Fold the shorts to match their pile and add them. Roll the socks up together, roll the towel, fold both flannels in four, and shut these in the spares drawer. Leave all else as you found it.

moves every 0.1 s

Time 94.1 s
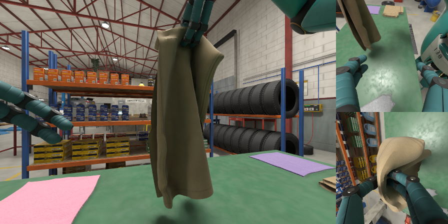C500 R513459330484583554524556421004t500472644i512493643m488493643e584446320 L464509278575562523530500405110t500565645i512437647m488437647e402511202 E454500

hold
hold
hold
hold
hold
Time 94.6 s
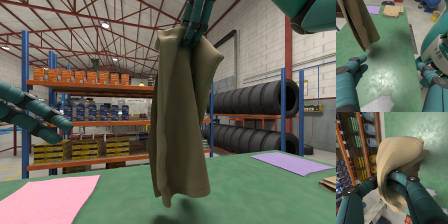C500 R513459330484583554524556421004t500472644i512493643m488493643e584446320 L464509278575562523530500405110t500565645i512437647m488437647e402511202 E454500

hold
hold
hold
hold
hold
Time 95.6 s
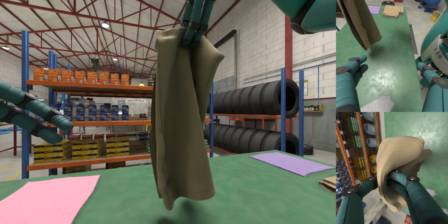C500 R513459330484583554524556421004t500472644i512493643m488493643e584446320 L464509278575562523530500405110t500565645i512437647m488437647e402511202 E454500

hold
hold
hold
hold
hold
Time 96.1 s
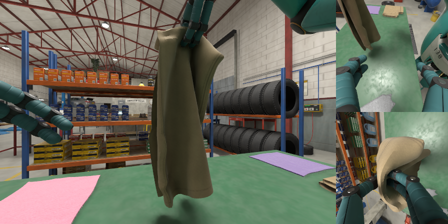C500 R513459330484583554524556421004t500472644i512493643m488493643e584446320 L464509278575562523530500405110t500565645i512437647m488437647e402511202 E454500

hold
hold
hold
hold
hold
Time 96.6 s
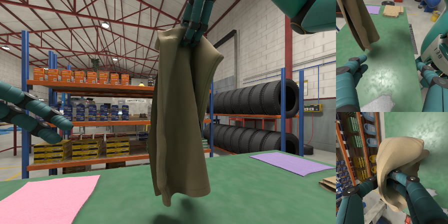C500 R513459330484583554524556421004t500472644i512493643m488493643e584446320 L464509278575562523530500405110t500565645i512437647m488437647e402511202 E454500

hold
hold
hold
hold
hold
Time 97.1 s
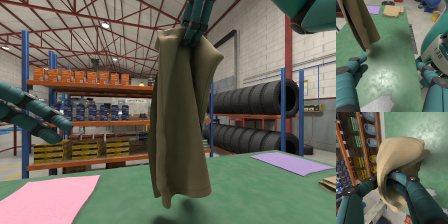C500 R513459330484583554524556421004t500472644i512493643m488493643e584446320 L464509278575562523530500405110t500565645i512437647m488437647e402511202 E454500

hold
hold
hold
hold
hold
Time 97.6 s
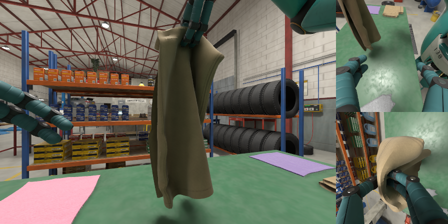C500 R513459330484583554524556421004t500472644i512493643m488493643e584446320 L464509278575562523530500405110t500565645i512437647m488437647e402511202 E454500

hold
hold
hold
hold
hold
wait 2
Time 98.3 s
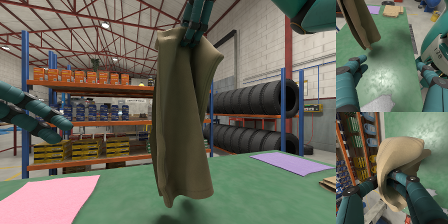C500 R513459330484583554524556421004t500472644i512493643m488493643e584446320 L464509278575562523530500405110t500565645i512437647m488437647e402511202 E454500

hold
hold
hold
hold
hold
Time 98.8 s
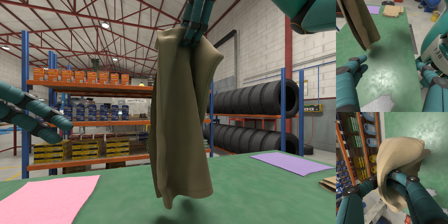C500 R513459330484583554524556421004t500472644i512493643m488493643e584446320 L464509278575562523530500405110t500565645i512437647m488437647e402511202 E454500

hold
E506507
E523529
E546559
E564583
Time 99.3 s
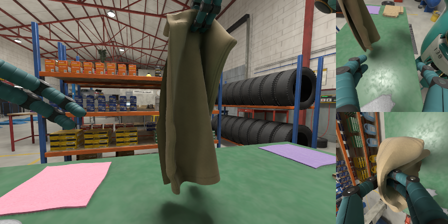C506 R522457327488583555517556419004t500472644i512493643m488493643e592444311 L468507280577562517521500402110t500565645i512437647m488437647e401508209 E459506

E568588
E555570
hold
hold
hold
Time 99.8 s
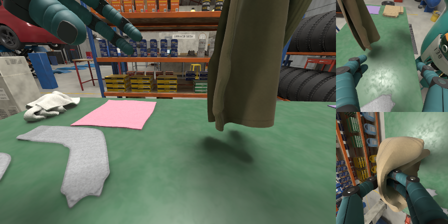C525 R548447317503583556496556417004t500472644i512493643m488493643e612434283 L484497285578562496495500400110t500565645i512437647m488437647e400499234 E474525

hold
hold
R500499499
hold
hold
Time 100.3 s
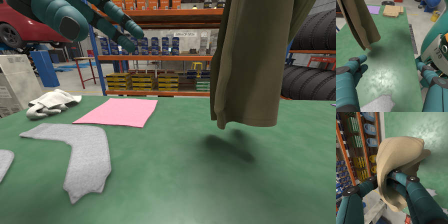C526 R549447316503583556495556417004t500472644i512493643m488493643e612434282 L484497285578562496495500400110t500565645i512437647m488437647e400499235 E474526

R500499500 B496499497
B488496489
B477493479
B466491470
B457489463
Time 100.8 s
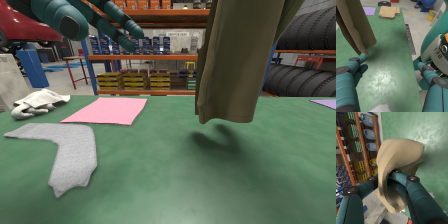C526 R549447316503583556495556417004t500472644i512493643m488493643e612434282 L484497285578562496495500400110t500565645i512437647m488437647e401499234 E474526

B449487456
B443486450
B440485447
B437485445
R500499498501500500500 B438485445
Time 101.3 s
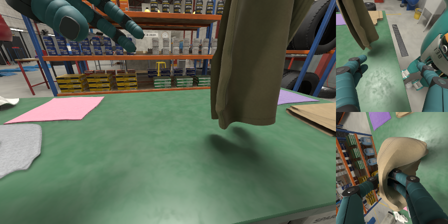C526 R549447316503583556495556417004t500472644i512493643m488493643e612434282 L484497285578562496495500400110t500565645i512437647m488437647e400499235 E474526

B440486447
R498499500 B444486450
B450487456
B458489463
B467492470
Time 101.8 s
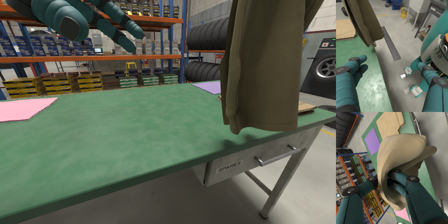C526 R549447316503582557495557418004t500472644i512493643m488493643e612434282 L484497285578562496495500400110t500565645i512437647m488437647e400499235 E474526

B478494480
B489497489
hold
hold
hold
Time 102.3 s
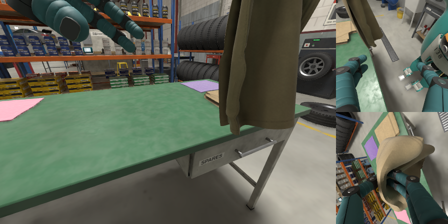C526 R549447316503583556495556418004t500472644i512493643m488493643e612434282 L484497285578562496495500400110t500565645i512437647m488437647e401499235 E474526

hold
hold
hold
hold
hold
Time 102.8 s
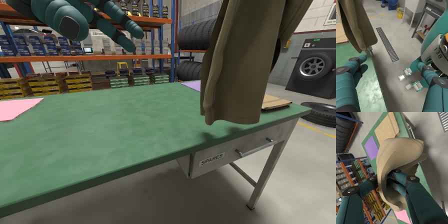C526 R549447316503582556495557418004t500472644i512493643m488493643e612434282 L484497285578562496495500400110t500565645i512437647m488437647e400499235 E474526

hold
R495504495499497500500
R490509491497495501500
R487512490495494501500
R486513489495493501500
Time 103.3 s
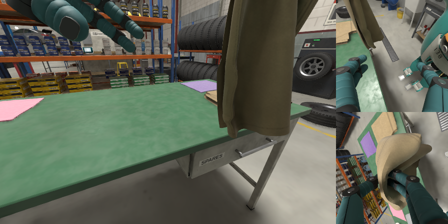C526 R545451313499585553500553415004t500472644i512493643m488493643e612434283 L484497285578562496495500400110t500565645i512437647m488437647e400499235 E474526

R486514488495492501500
R486515488495492502500
R487517490495492502500
R487518490494491501500
R488519491494491501500
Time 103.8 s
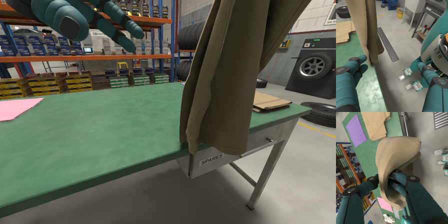C526 R537460307490590543513544411004t500472644i512493643m488493643e611436284 L484497285578562496495500400110t500565645i512437647m488437647e400499235 E474526

R490520493494491501500
R492521495494492501500
R494522496495494500500
R494523497496496498500
R494524498496498498500
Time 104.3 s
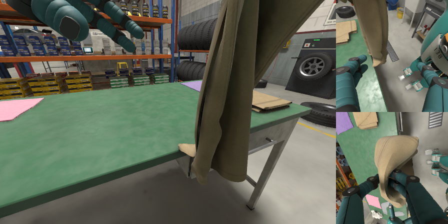C526 R532472304485593532525535410004t500472644i512493643m488493643e612439285 L484497285578562496495500400110t500565645i512437647m488437647e400499235 E474526

R494525498496498498500e497504504
R495525498496497498500e497503505
R495526498496497498500e495505506
R495526498497498498500e494506507
R495526499497498498500e493507508
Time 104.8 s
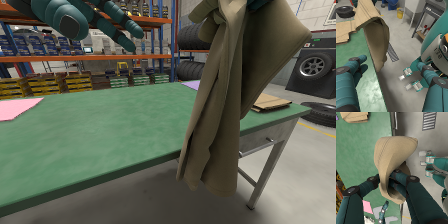C526 R529487303488596525530527409004t500472644i512493644m488494643e609442289 L484497285578562496495500400110t500565645i512437647m488437647e400499235 E474526

R496526499496497498500e494507507
R497527499496497498500
R497526500497498498500
R497527500497498498500
R497526501497498498500
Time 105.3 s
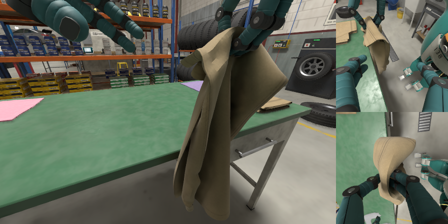C526 R527503303491598517535519408004t500472644i512493644m488494643e606447293 L484497285578562496495500400110t500565645i512437647m488437647e400499235 E474526

R497525501497498498500
R497525501497498498500
R498524501497498498500
R499523502497498498500
R498521502498498499500
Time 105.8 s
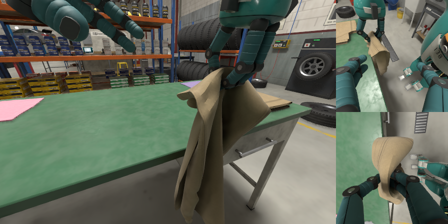C526 R526517304495599511539512409004t500472644i512493644m488494643e603453298 L484497285578562496495500400110t500565645i512437647m488437647e400499235 E474526

R499518502498498499500
R500510501
hold
hold
hold
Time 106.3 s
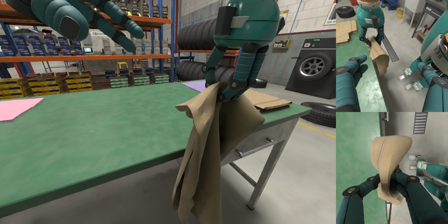C526 R526522304496600509541510409004t500472644i512493644m488494643e602456299 L484497285578562496495500400110t500565645i512437647m488437647e400499235 E474526

hold
hold
hold
hold
hold
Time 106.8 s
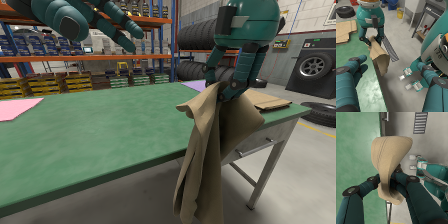C526 R526522304496600509541510409004t500472644i512493644m488494643e602456299 L484497285578562496495500400110t500565645i512437647m488437647e400499235 E474526

R499504501
R498508503499500499500e496501503
R498509504
R498509504499500500500
R498510504498500499500
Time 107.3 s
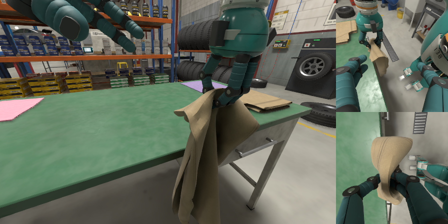C526 R525526306497600507541508409004t500472644i512493644m488494643e600457300 L484497285578562496495500400110t500565645i512437647m488437647e400499235 E474526

R497510505
R497510505499500500500
R497510506498500500500
R497510506498500499500
R497509507498500499500
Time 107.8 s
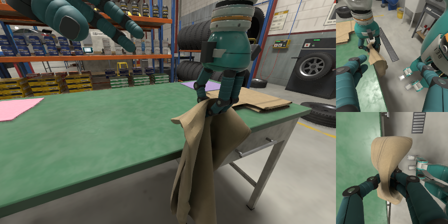C526 R524532309498600504541504409004t500472644i512493644m488494643e597461302 L484497285578562496495500400110t500565645i512437647m488437647e400499235 E474526

R497509508
R496509508499500499500
R496508508498500499500
R496507508
R495507510
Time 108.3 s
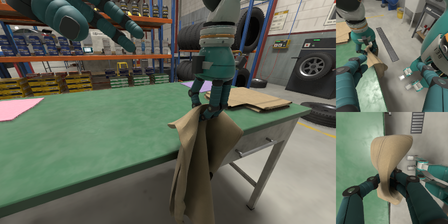C526 R522537313500600500541500409004t500472644i512493644m488494643e594464304 L484497285578562496495500400110t500565645i512437647m488437647e400499235 E474526

R495506511500500500500
R495506511
R494506512
R494506513
R494506514
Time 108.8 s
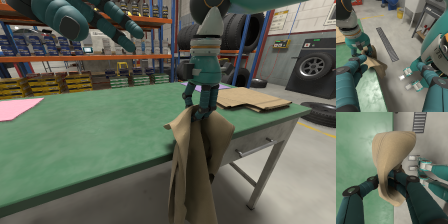C526 R519541320500600500541500409004t500472644i512493644m488494643e590467306 L484497285578562496495500400110t500565645i512437647m488437647e400499235 E474526

R493505514
R493504514
R493502514501500500500
R494502514e491499503
R494501514502500501500
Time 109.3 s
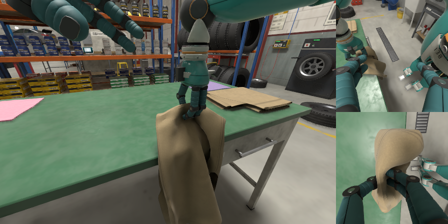C526 R515543328500600500541500409004t500472644i512493644m488494643e585469308 L484497285578562496495500400110t500565645i512437647m488437647e400499235 E474526

R493501513
R493501513502500501500
R494501513
R494501514502500501500
R494501514
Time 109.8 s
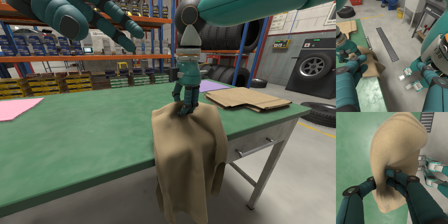C526 R512544335499600503541503409004t500472644i512493644m488494643e581471309 L484497285578562496495500400110t500565645i512437647m488437647e400499235 E474526

R493501513
R493501513502500501500
R494500513
R494501512502500501500
R494501512
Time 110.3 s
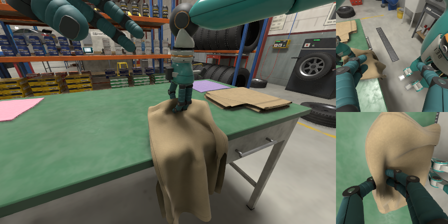C526 R508545342497600505541506409004t500472644i512493644m488494643e576472310 L484497285578562496495500400110t500565645i512437647m488437647e400499235 E474526

R494501512
R494500512502500500500
R495500512502500501500
R495500511
R495500510502500501500
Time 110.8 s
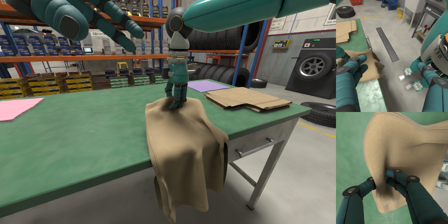C526 R506545349497600507541507409004t500472644i512493644m488494643e572474311 L484497285578562496495500400110t500565645i512437647m488437647e400499235 E474526

R495500510
R495500510
R495500510
R497500508501500500500
R498500505
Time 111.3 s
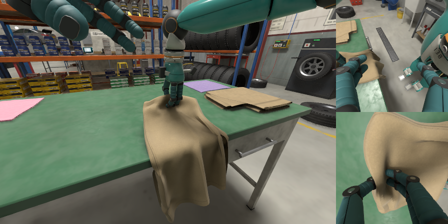C526 R503546354496600508541509409005t500472644i512493644m488494643e568475312 L484497285578562496495500400110t500565645i512437647m488437647e400499235 E474526

hold
hold
hold
hold
hold
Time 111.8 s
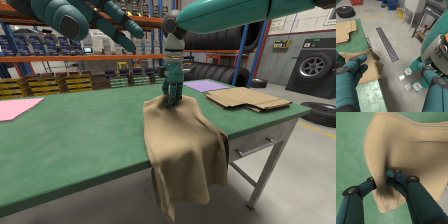C526 R503546354496600509541510409004t500472644i512493644m488494643e568475312 L484497285578562496495500400110t500565645i512437647m488437647e400499235 E474526

hold
hold
B502500500
B512500500
B527499500
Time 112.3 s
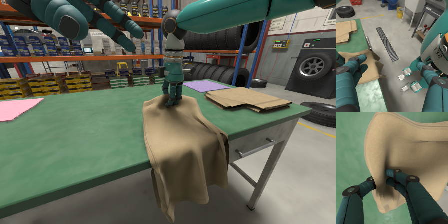C525 R503545354496600509541510409004t500472644i512493644m488494643e567475313 L484497285578562496495500400110t500565645i512437647m488437647e400499236 E474526

B541499501
R498503505500500500500 B550499501
B552499500
B548498500
B537499500
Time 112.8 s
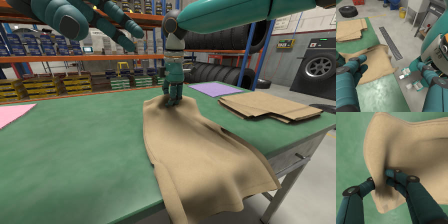C526 R503546354496600509541510409004t500472644i512493644m488494643e568474311 L484497285578562496495500400110t500565645i512437647m488437647e401499235 E474526

B521499500
R501499497
hold
hold
hold
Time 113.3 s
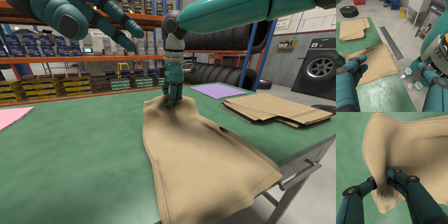C526 R503545354496599510541510409004t500472644i512493644m488494643e568475312 L484497285578562496495500400110t500565645i512437647m488437647e400499236 E474526

hold
R499500501
hold
hold
hold
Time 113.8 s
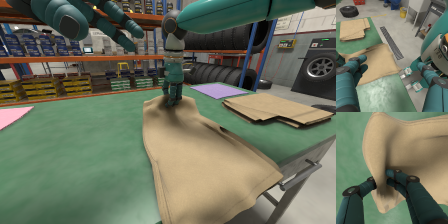C526 R503546354496599509541510409004t500472644i512493644m488494643e568475312 L484497285578562496495500400110t500565645i512437647m488437647e400499235 E474526

hold
hold
R498499503501500501500
R497499507502500501500
R496500509503500501500
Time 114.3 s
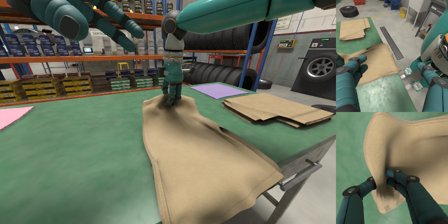C526 R502546356495599511541512409004t500472644i512493644m488494643e567475312 L484497285578562496495500400110t500565645i512437647m488437647e400499235 E474526

R495500510503500501500
R495500511504500502500
R495500511504500502500
R495500511504500502500
R494500512504500502500
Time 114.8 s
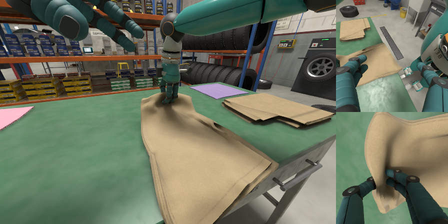C526 R499546362492598517540519410004t500472644i512493644m488494643e565476312 L484497285578562496495500400110t500565645i512437647m488437647e400499235 E474526

R494500513504500502500
R494500513504500502500
R493500513504500502500
R494500513504500502500
R494499513505500502500
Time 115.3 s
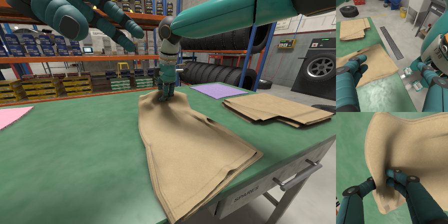C526 R496546369489596524540526412004t500472644i512493644m488494643e561477312 L484497285578562496495500400110t500565645i512437647m488437647e400499235 E474526

R493500513505500502500
R493500513506500503500
R494499514507500503500
R494499513507500503500
R494500513507500503500
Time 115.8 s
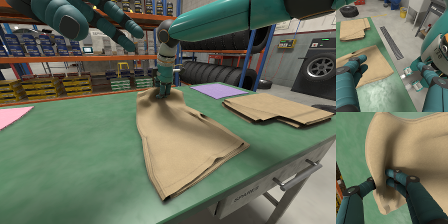C526 R493545377485593534538538416004t500472644i512493644m488493643e559479312 L484497285578562496495500400110t500565645i512437647m488437647e400499235 E474526

R494500513507500503500
R494499513507500503500
R494499512507499503500
R495499511506499503500
R495499511506500503500
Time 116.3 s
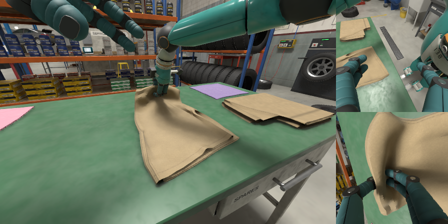C526 R489545384480587545536550421004t500472644i512493644m488493643e558481311 L484497285578562496495500400110t500565645i512437647m488437647e400499235 E474526

R494499511506500503500
R495500510505500503500
R496499510505500503500e496499500
R496499510505500502500e495499500
R496498508504500502500
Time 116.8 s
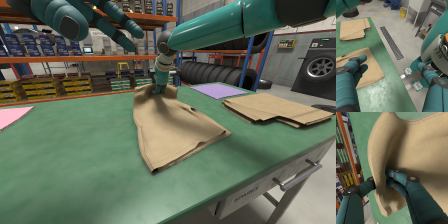C526 R487545390475581554534559426004t500472644i512493644m488493643e555481311 L484497285578562496495500400110t500565645i512437647m488437647e400499235 E474526

R498501504
hold
R499499500501500500500
hold
hold
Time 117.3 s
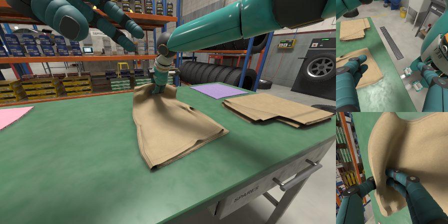C526 R486545391475580555533561428004t500472644i512493644m488493643e555482311 L484497285578562496495500400110t500565645i512437647m488437647e400499235 E474526

hold
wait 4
R502498497500499500500
R504495494
R506494492500498500500
R505494492
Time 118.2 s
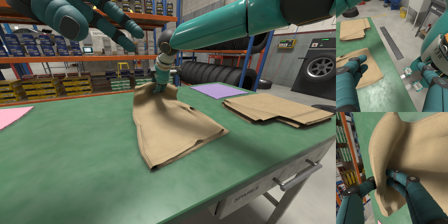C526 R487543389474580555534561428004t500472644i512493644m488493643e559480311 L484497285578562496495500400110t500565645i512437647m488437647e400499235 E474526

R505495491500498500500
R505494491500498500500
R506494491500498500500
R506494490500497500500
R506494490500497500500
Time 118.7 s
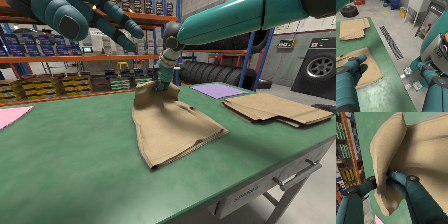C526 R490540384472580554538561430004t500472644i512493644m488493643e567478311 L484497285578562496495500400110t500565645i512437647m488437647e400499235 E474526

R507493490500497500500
R506494490
R506494490499498500500
R507493489500497501500
R507493488
